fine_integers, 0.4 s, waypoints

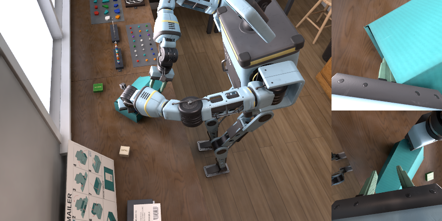R 465 -15 193, 29 13 -95, 96 -3 29, 50. L 613 18 90, 6 -31 -95, -100 -8 -4, 0. Base. Camera 599 837 1252, -12 -55 -82, -98 18 3
46501,-1547,19304,21294,21022,4552,4958,61303,1760,9041,21474,-19946,3874,0,0,0,0

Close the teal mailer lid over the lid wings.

46588,-1515,19291,21188,21104,4546,5022,61492,1814,9041,21470,-19954,3805,16,51,-8,-1
